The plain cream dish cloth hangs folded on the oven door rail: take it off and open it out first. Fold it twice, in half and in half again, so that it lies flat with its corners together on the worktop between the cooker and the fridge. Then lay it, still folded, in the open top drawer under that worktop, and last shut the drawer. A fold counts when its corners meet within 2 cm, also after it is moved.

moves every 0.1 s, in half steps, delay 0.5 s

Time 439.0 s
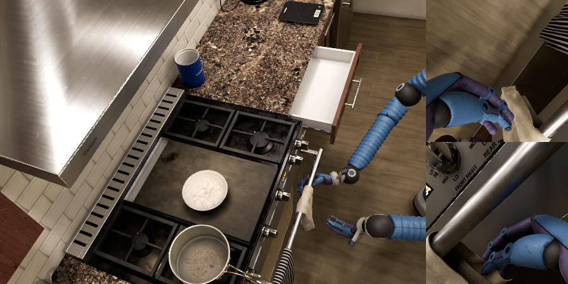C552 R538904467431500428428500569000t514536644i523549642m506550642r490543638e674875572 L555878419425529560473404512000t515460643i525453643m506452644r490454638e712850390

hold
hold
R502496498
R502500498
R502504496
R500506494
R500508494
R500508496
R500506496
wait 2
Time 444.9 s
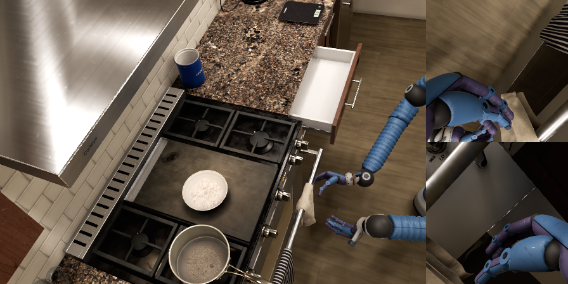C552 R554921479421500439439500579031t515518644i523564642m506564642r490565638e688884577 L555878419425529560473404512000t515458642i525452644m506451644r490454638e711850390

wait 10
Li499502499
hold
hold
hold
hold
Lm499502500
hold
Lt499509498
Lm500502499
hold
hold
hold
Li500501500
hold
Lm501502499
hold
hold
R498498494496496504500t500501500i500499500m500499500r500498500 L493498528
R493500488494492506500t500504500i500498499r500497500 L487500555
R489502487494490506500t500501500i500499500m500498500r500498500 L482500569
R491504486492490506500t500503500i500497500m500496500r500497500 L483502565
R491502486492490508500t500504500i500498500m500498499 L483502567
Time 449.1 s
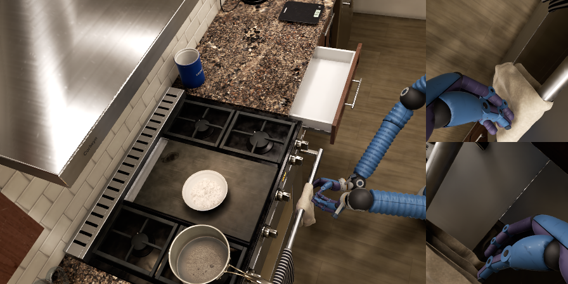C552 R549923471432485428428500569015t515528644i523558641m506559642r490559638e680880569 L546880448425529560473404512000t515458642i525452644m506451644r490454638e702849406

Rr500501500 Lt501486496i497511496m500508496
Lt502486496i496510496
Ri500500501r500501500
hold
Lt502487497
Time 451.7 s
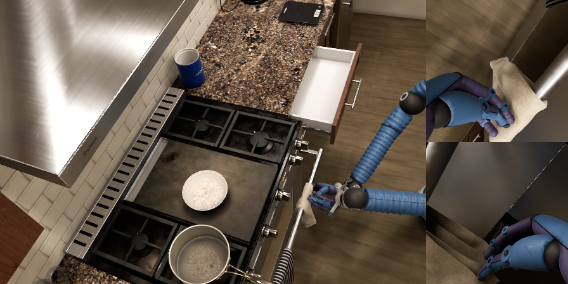C552 R544922466432485428428500569011t515529645i523554642m506556642r490554638e676877560 L542882450425529560473404512000t514455642i524458642m506451644r490458638e698846411

R506470496494500506500t500502500r500496500
R506470498492500506500t500499500i500497500
R506472498492500508500t500499500i500498500m500499501
R504470500492500508500t500499500m500500501r500499500
R506470498492500506500t500499500i500499500
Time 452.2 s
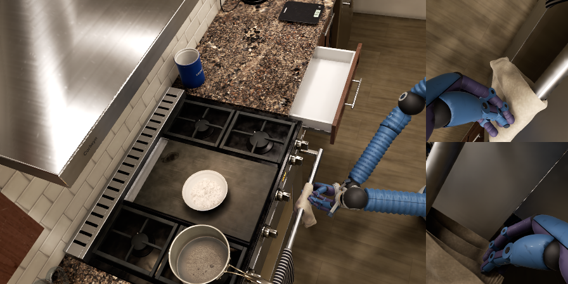C552 R542920465432483429428500569000t515538644i522549640m506552640r490549638e674875558 L542882450425529560473404512000t514455642i524458642m506451644r490458638e698846411

R506470500494500504500
R504472500
R502472500t500499499
R504474500i500501500e494496506
R506474500r500499500e494496506
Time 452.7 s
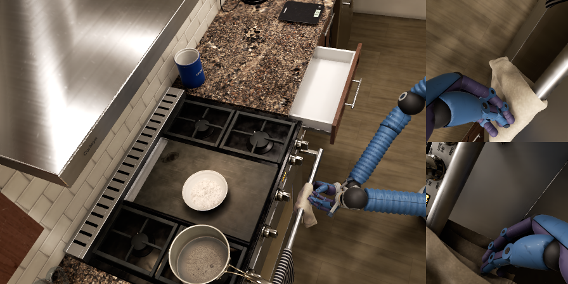C552 R543912464433474430428500569000t515536644i522548642m506549642r490545638e674875559 L542882450425529560473404512000t514455642i524458642m506451644r490458638e698846411

R506472498500500502500i500499500e496498504
R504474500t500499500m500499500e498500504
R504474500r500499500e498500504
R504472500i500499500e498498504
R504474500e498498502
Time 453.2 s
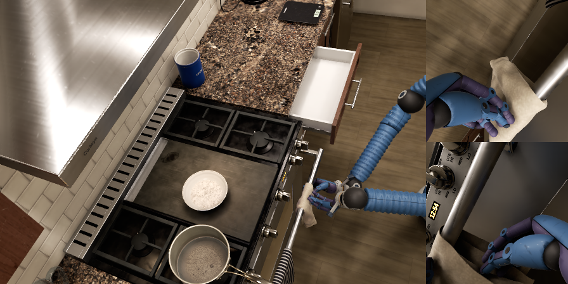C552 R543905464434471431428500569000t515535643i523548642m506549642r490545638e674875562 L542882450425529560473404512000t514455642i524458642m506451644r490458638e698846411

R504482500e498498498
Re496498494
hold
hold
hold
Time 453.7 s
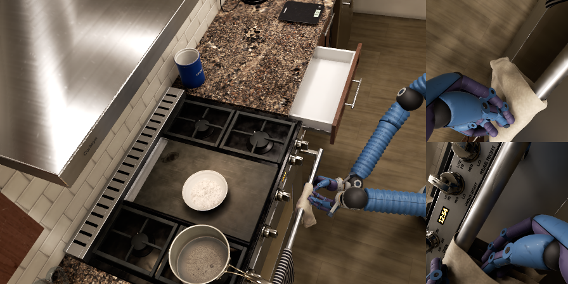C552 R544899464434470431428500569000t515535643i523548642m506548642r490543638e674875566 L542882450425529560473404512000t514455642i524458642m506451644r490458638e698846411

hold
hold
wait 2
R502496500504508496500
R504494500507516490500i500501500m500501500r500502500
R506494500507520490500t500496500i500504500m500504500r500508500
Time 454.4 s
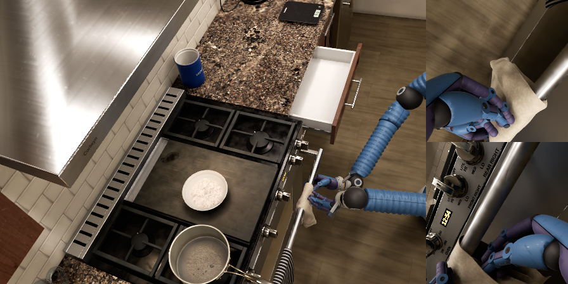C552 R544897464434470431428500569000t515535644i523547642m506548642r490543638e674875567 L542882450425529560473404512000t514455642i524458642m506451644r490458638e698846411

R506494502507522490500t500498500i500502500m500502500
R504494502507520490500t500495500i500505500m500504500r500509500
R504494502507520490500t500498500i500502500m500501500r500503500
R504494502509520490500t500495500i500505500m500504500r500505500
R506494500507520490500t500492500i500506500m500507500r500507500
R504496500504512494500t500490500i500508500m500509500r500508500
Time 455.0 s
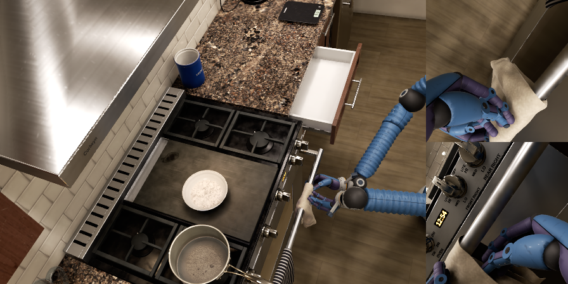C552 R544897465425478438436501577002t515534644i523550642m506551642r490548638e677878565 L542882450425529560473404512000t514455642i524458642m506451644r490458638e698846411

Rt500492500
Rt500495500
hold
hold
hold
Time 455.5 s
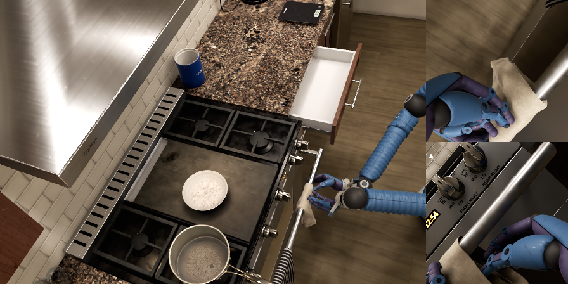C552 R544897466413490451451501587014t515528644i523557642m506557642r490558638e682881558 L542882450425529560473404512000t514455642i524458642m506451644r490458638e698846411

hold
hold
hold
hold
hold
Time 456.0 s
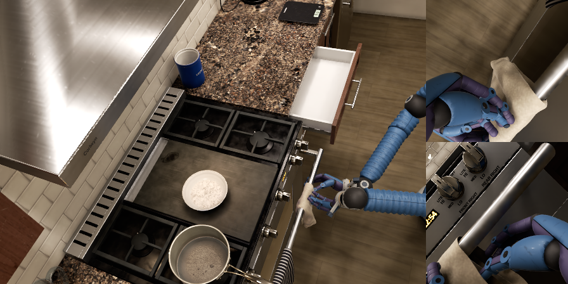C552 R544897466413490452451501587024t515522644i523561642m506562642r490562638e682881558 L542882450425529560473404512000t514455642i524458642m506451644r490458638e698846411

hold
hold
hold
hold
hold
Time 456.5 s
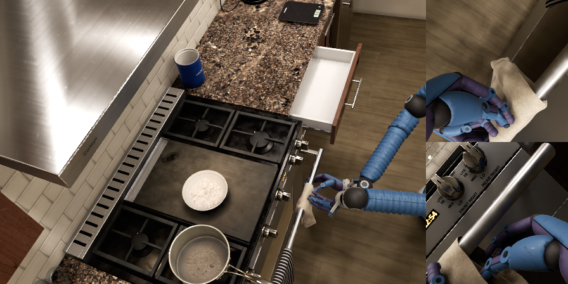C552 R544897466413490452451501587024t515522644i523561642m506562642r490562638e682881558 L542882450425529560473404512000t514455642i524458642m506451644r490458638e698846411

R500494498502488500500t500501500i500499500m500499500r500499500e487492519
R498494498502476500500t500503500m500500501r500497500
R496494500500472500500t500510500i499495498m500498499r500495500
R498496496500472500500t500502500i500498500m500498500r500498500
R498494496502470500500t500503500i500499500r500498500
R498494496502470500500t501509499i500496499m500496499r500497500
R498496496502470498500t501519499i499491497m500495498e474476537
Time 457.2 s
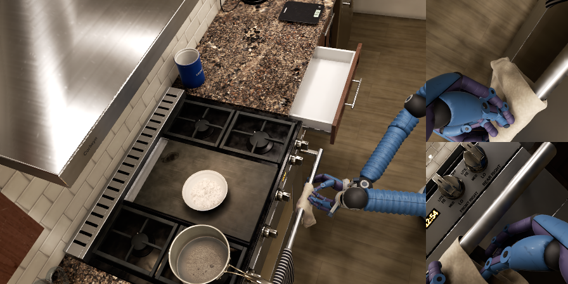C552 R544897466415491449449500586024t515522644i523561642m506562642r490561638e681881559 L542882450425529560473404511000t514455642i524458642m506451644r490458638e698846411

R496496496502474498500t501517499i499491498m500494499r500496500
R498496498500484500500t500507499m500495500r500495500
Rt500502500i500496500m500497501
Rt500501499r500496500
Rt500501500i500497500
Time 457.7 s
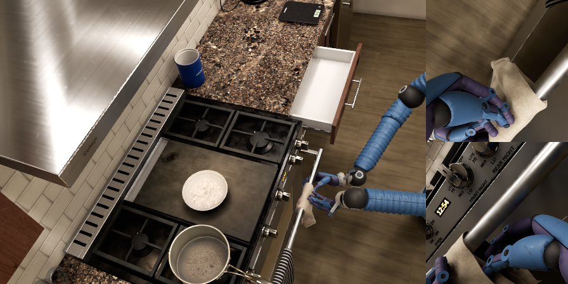C552 R544897464429491430430500571015t515528644i523558641m506559642r490557638e677877572 L542882450425529560473404512000t514455642i524458642m506451644r490458638e698846411

Rt500499500i500499500r500500499
R504494498t500495500i500501500m500501500r500504500
Rt500493500i500503500m500502500r500506500
R502496500t500493500i500503501r500505500
hold
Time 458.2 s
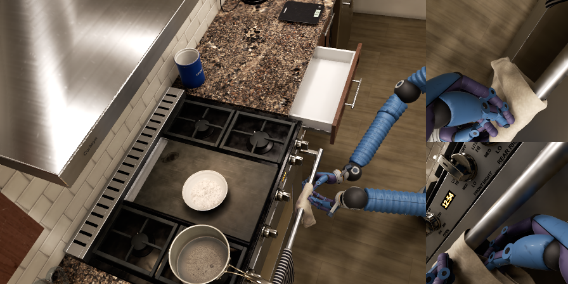C552 R544897463441492420420500560001t515537644i523552641m506553642r490550638e674874576 L542882450425529560473404512000t514455642i524458642m506451644r490458638e698846411

hold
Rt500501500i500498500m500499501r500499500
R502496498t500504500i500498499r500496500
R504496498t501512500i499494498m500498499r500495500
Rt501519498i499491496m500496497r500495500
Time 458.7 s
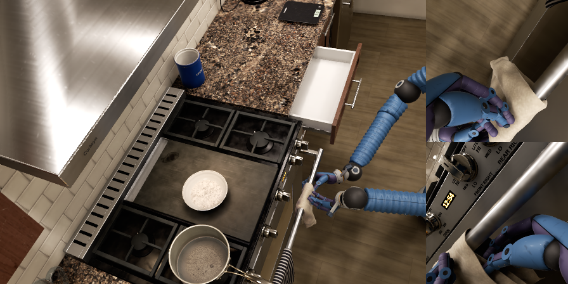C552 R544897463441492420420500560009t515530644i523554642m506555642r490554637e674874576 L542882450425529560473404512000t514455642i524458642m506451644r490458638e698846411

Rt501513499i499494498m500496498
Ri499494498r500497500
R502496498t501508499
Rt501510499i499493498m500497500
Rt502517497i498490496m499495498
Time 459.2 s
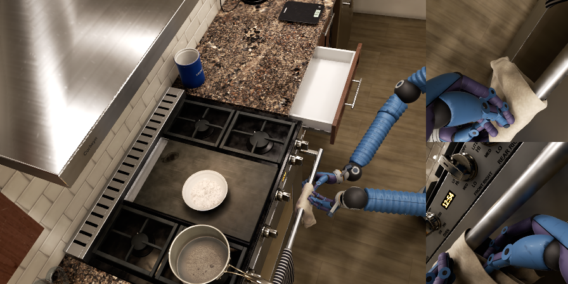C552 R544897463441492420420500560004t515534644i523552641m506554642r490552637e674874576 L542882450425529560473404512000t514455642i524458642m506451644r490458638e698846411

R504496498t502519497i498489496m499494498r500499500
Rt502520497
Ri498489496m500494498r500498500
hold
hold
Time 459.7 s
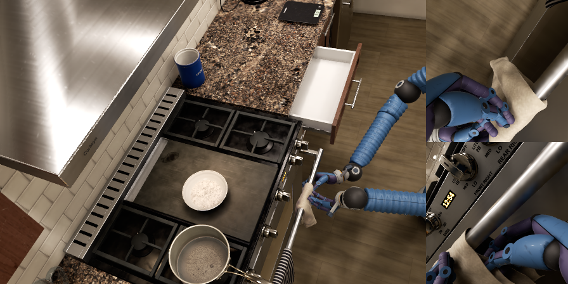C552 R544897462441492420420500560000t515537644i523551641m506552641r490547637e674875576 L542882450425529560473404512000t514455642i524458642m506451644r490458638e698846411

Rt503520496
Ri497489495
Rm500494498
Rm500493498r500499500
Rt503521497i498488495
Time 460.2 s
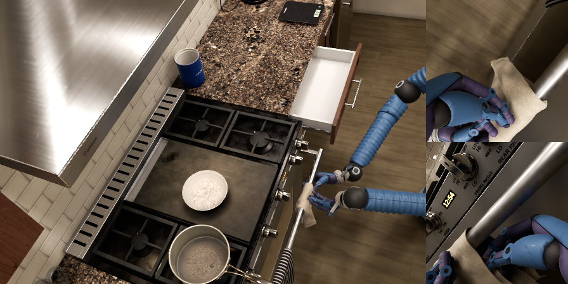C552 R544897462441492420420500560000t514538644i523549642m506551641r490545637e675875576 L542882450425529560473404512000t514455642i524458642m506451644r490458638e698846411

hold
hold
hold
hold
hold
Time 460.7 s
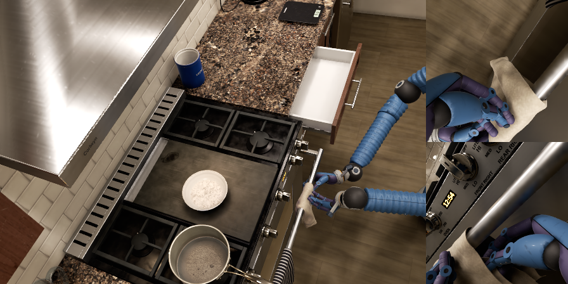C552 R544897462441492420420500560000t513538643i522549642m506550641r490545637e675875576 L542882450425529560473404512000t514455642i524458642m506451644r490458638e698846411

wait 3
R502496502
R502498502
R504500502
R504500502
R504500504
R502498504
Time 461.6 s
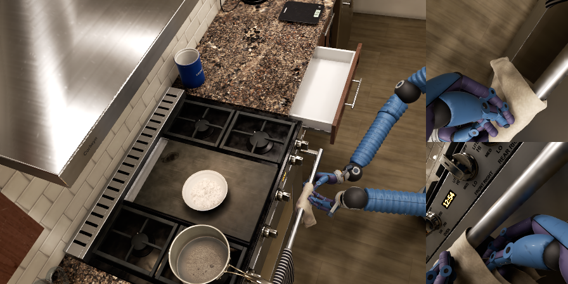C552 R544897462441492420420500560000t513538643i523548642m506550641r490544637e675875576 L542882450425529560473404512000t514455642i524458642m506451644r490458638e698846411

R502498502
hold
hold
hold
hold
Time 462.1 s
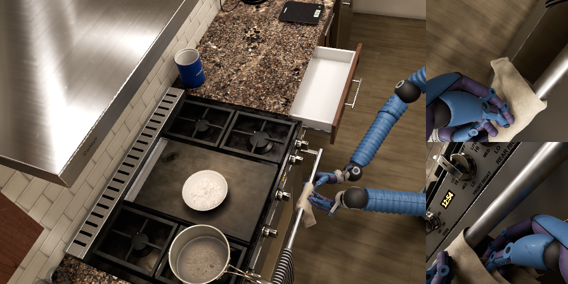C552 R545898463441492420420500560000t513538643i523548642m506550642r490544637e675875577 L542882450425529560473404512000t514455642i524458642m506451644r490458638e698846411

R504496504
R504498506
R504500506
R504498506
R504498504
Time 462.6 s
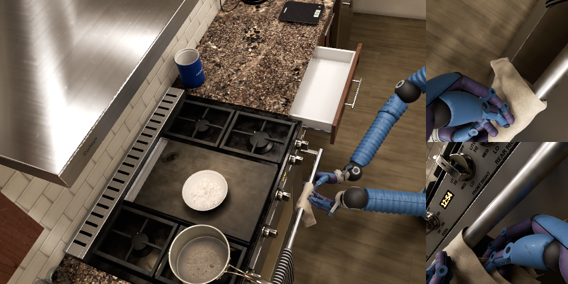C552 R545898463441492420420500560000t513538643i523548642m506550642r490544637e675875577 L542882450425529560473404512000t514455642i524458642m506451644r490458638e698846411

hold
hold
hold
hold
hold
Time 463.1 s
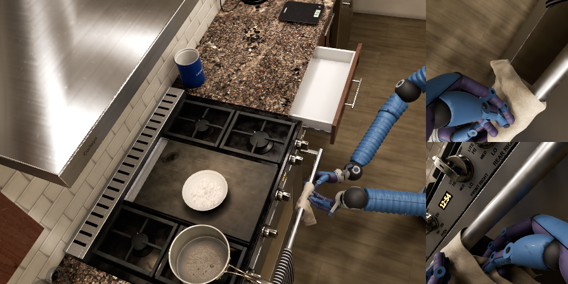C552 R545898464441492420420500560000t514538643i523548642m506550642r490544637e676875578 L542882450425529560473404512000t514455642i524458642m506450644r490458638e698846411

R502496500
R502494498
Rt502514498i498492497m500495498r500502500
Rt502502500i499498499m500499500r500505500
Rt501494500i500503500m500502500r500507500
Rt501494500m500502500r500506500
Rt501494500i500503500
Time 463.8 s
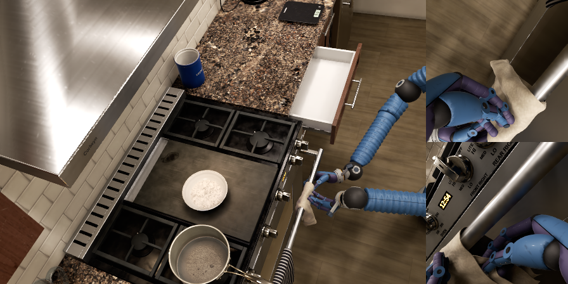C552 R545898464441492420420500560000t514538643i523548642m506550642r490544637e676875578 L542882450425529560473404512000t514455642i524458642m506450644r490458638e698846411

hold
Rt500495500i500503500m500503500r500503500
Rt499496500
hold
Ri500501500r500501500
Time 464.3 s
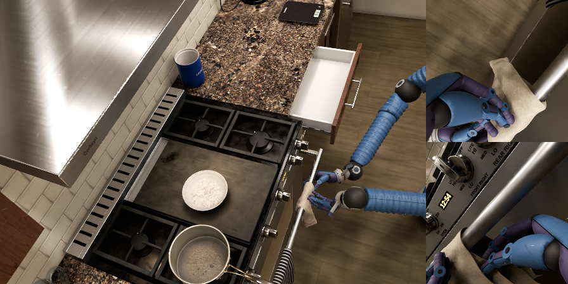C552 R545898464440492420420500560002t515534644i523551642m506551642r490551637e676875578 L542882450425529560473404512000t514455642i524458642m506451644r490458638e698846411

Rt500496500i500503500m500503500r500503500
hold
hold
R502496502r500501500
R505498510
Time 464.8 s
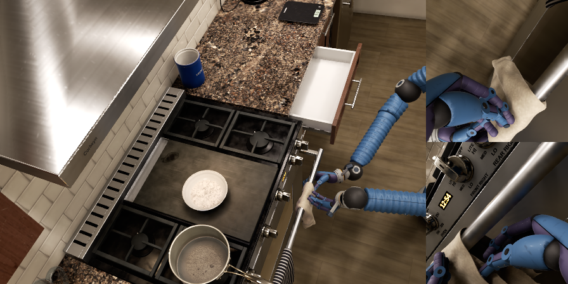C552 R545898464440492420420500560009t515530644i523554642m506554642r490555637e676875578 L542882450425529560473404512000t514455642i524458642m506451644r490458638e698846411

R509500520t500498500
R511500525
R511500525i500501500m500501500r500501500e501496524
R511500525
R509500524
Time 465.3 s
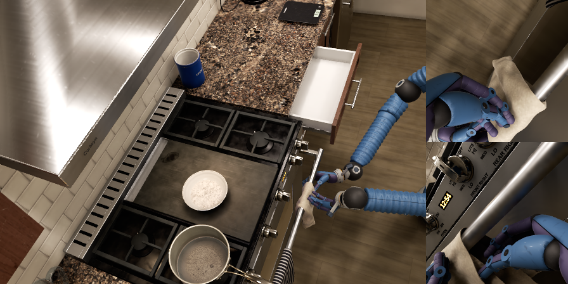C552 R545898464441492420420500560015t515527644i523557642m506557642r490558637e676875578 L542882450425529560473404512000t514455642i524458642m506451644r490458638e698846411

R509500512
hold
R502496500
hold
hold
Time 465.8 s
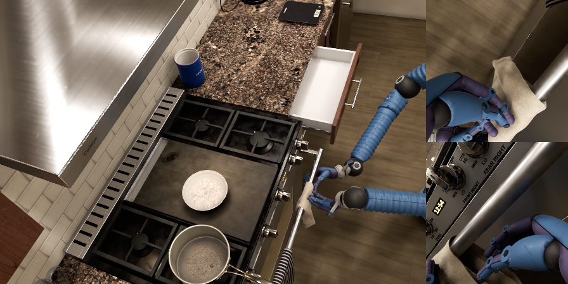C552 R547899470440492420420500560017t515525644i523558642m506558642r490559637e677875585 L542882450425529560473404512000t514455642i524458642m506451644r490458638e698846411

R504498502502500500500t500499500 L504496498
R510508507504506496500t500498500i500502500m500502500r500502500 L514492493
R517520513508514494500 L525486487i496508496
R521524513508518494500t500497500i500503500m500503500r500503500 L531484478
R519522511508518496500i500501500m500501500r500501500 L531484472
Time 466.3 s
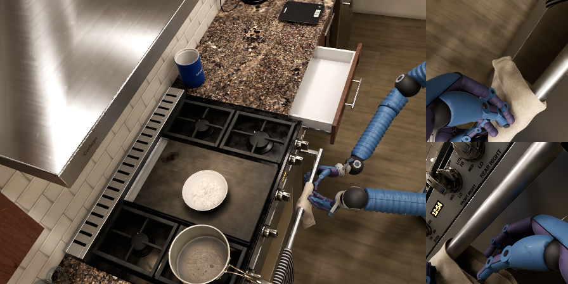C552 R548900473441492420420500560018t515525644i523558642m506558642r490559637e678875586 L542882450425529560473404512000t514455642i524458642m506451644r490458638e698846411

R516528509504514498500t500497500i500502500m500502500r500502500 L526488459
R512528507502512498500 L521492447t501507501i500498500m500505498r500496500
R508528506500510500500t500498500i500502500 L519494439e512496467
R510528503500510500500t500498500m500501500r500501500 L519492439e512494465
R510528503500510500500m500501500r500501500 L519490437
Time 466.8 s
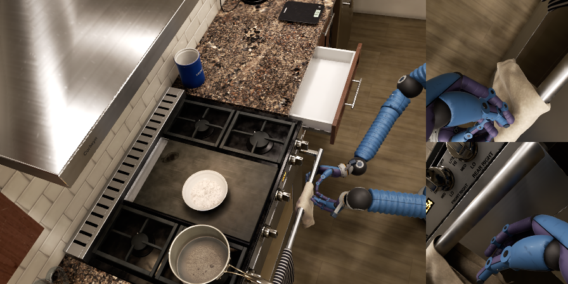C552 R550904475435497424424500565021t515524644i523560642m506560642r490561637e682878586 L546880448425529559473405512000t514454642i524458642m506450644r490458638e702849407

R510530505500510500500t500498500i500502500m500502500r500502500 L519492439t500505500i500499500
R508528504500510500500e503506472 L517492439m499503499
R508526502500510500500e501504474 L515494443t500505500i501498501
R504514502 L510494463t500505500
L505494488i501498501
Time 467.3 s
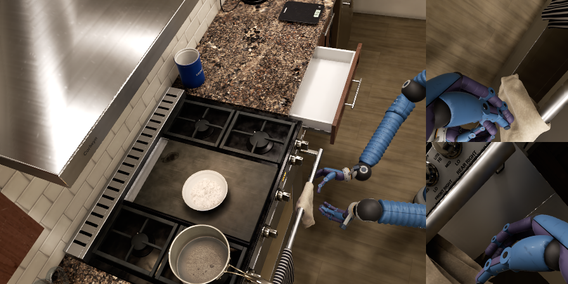C552 R553913478426500433433500574027t515520644i523563642m506563642r490563637e686882582 L552878434425529559473405512000t514457643i524456642m506451644r490454638e707851397

Lt499505500i501498501m500502499
R502494500
hold
R502496500 Lt499505499
hold
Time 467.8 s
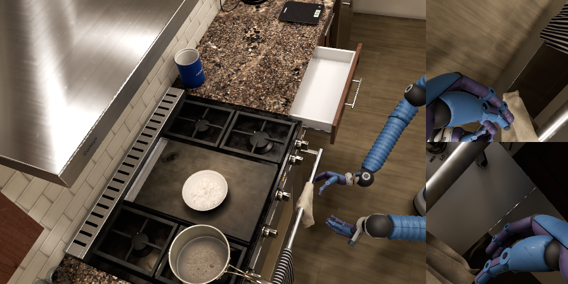C552 R554921479421500439439500579031t515518644i523565642m506565642r490565637e688884577 L555878419425529560473405512000t513458642i524456642m505451644r490454638e711851390

hold
Lt499505499
Lm499501500
hold
Lt499506499
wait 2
R493500478500508500500t500501500r500499500
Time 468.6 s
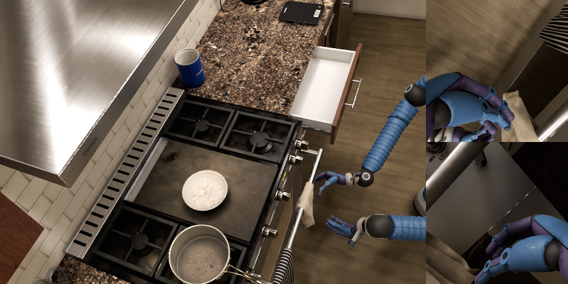C552 R554921479421500439439500579031t515518644i523565642m506565642r490565637e688884577 L555878419425529560473404512000t514458642i525454643m505451644r490454638e711851390

R486504455500518500500t500504500i500496500m500496500r500496500
R483504443500520500500t500505500m500495500r500495500
R485502449500518500500t500505500i500495500m500495500r500495500
R488500461500512500500i499499500m499500500 L502496500
R491498474t500507500i499497499m500499499
R491498482t500501500i500501500m500501500 Lm501501499
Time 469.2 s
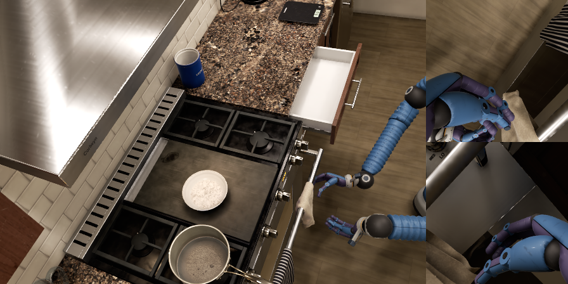C552 R553922476419500442442500581031t515519644i523565642m506564642r490565637e688884574 L556877419425529560473405512000t514458642i525454644m504451645r490454638e711851390

R491498480t500503500i500498500m500498500
R491496480t500498500m500498501
R491498480
R491498480
R491496482 Li499501499
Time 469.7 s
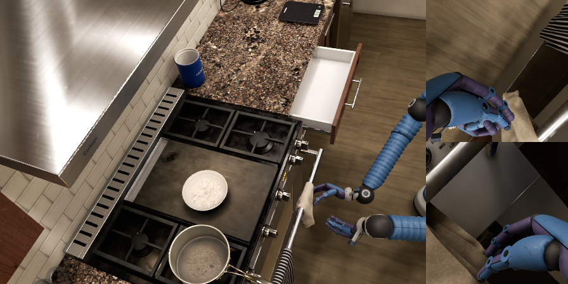C552 R549923466413500451451500587017t515527644i523559641m506560641r490559637e685883553 L555878419425529560473404511000t514458642i525454644m504451645r490454638e711851390

R495496490
hold
hold
Rt500501500m500498500r500498500 Li500501500
Rm500499500r500496500
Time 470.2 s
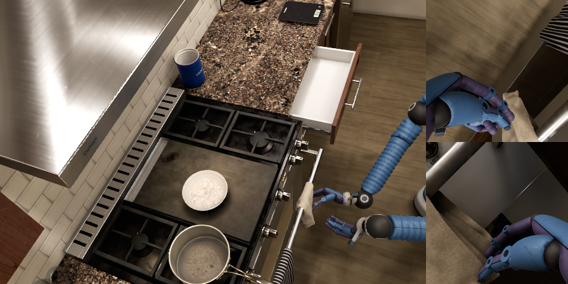C552 R546923461413500451451500587017t515526644i523558642m506558642r490559637e683880546 L555878419425529560473404511000t514458642i525453644m505451644r490454638e711851390

Rt500506500i500498500m500498499r500494500
Rt501510500i500496499m500498499
Rt501511500i499495499m500497499r500497500
R500496502t500508499i499495498m500496499r500497500
Rt500506499i500496499m500496499r500497500 Lm499501500
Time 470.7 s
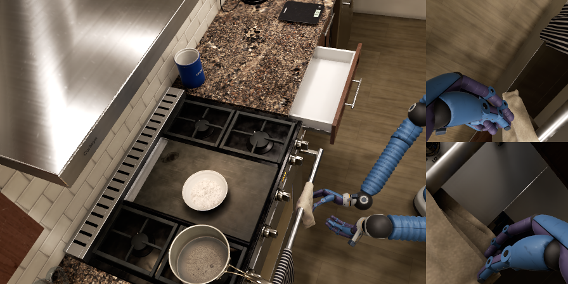C552 R545923460413500451451500587016t515526644i523558642m506557642r490558637e682880544 L555878419425529560473404512000t514458642i525453643m505451644r490454638e711851390

Rt500505499i500496499m500496499r500497500
Rt500505499i500495499m500496500r500497500
Rt500506499r500497500
Ri499495500m500496500r500497500 Lm501501499
Rt500508499i499495499r500497500
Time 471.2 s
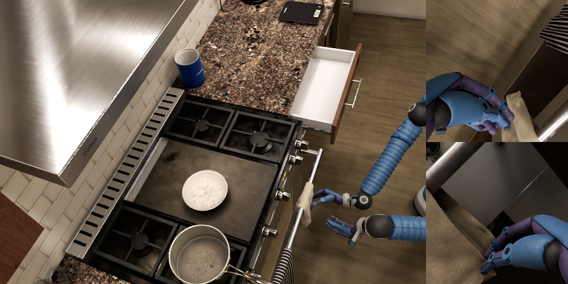C552 R545924460413500451451500587000t515537644i522552640m506553641r490551638e682880544 L555878419425529560473404511000t514458642i525454643m505451644r490454638e711851390

Ri499495499m500496499
R502496506t501509499i500495498r500498500
R505496510
R507496514m500496499
R507496514t500510499i499495499e496498508
R507496514 Li499501499
R507496512r500499500
Ri499495498m499496499
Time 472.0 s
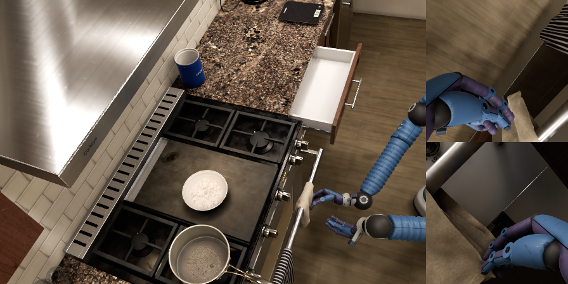C552 R545924460413500451451500587000t515537643i522549641m506549642r490545638e682880544 L555878419425529560473404511000t514458642i525454643m504451644r490454638e711851390

R502496502
hold
Rt500511499
hold
Ri498494498
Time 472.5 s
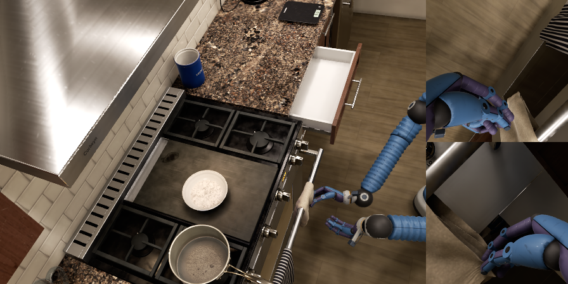C552 R547924464413500451451500587000t515537643i523548642m506548642r490544638e683881549 L555878419425529560473404512000t514458642i525453643m504451644r490454638e711850390

hold
Li500501500
Rt500507499i499497498m500498498r500502500
Rt500500501i500501499m501502499r500506500
Rt500495500i501504500m501505500r500509500
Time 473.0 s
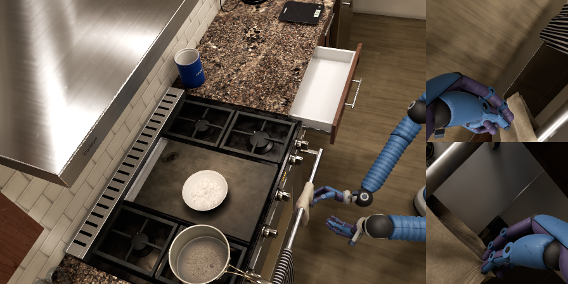C552 R547924464413500451451500587000t515537644i523548642m505547642r490543638e683881549 L555878419425529560473404512000t514458642i525453643m504451644r490454638e711850390

Rt500493500r500508500
Rt500494500i500502501
Rt500497500
Rt500495500i500503500m500504500r500503500
Rt500497500r500503500
hold
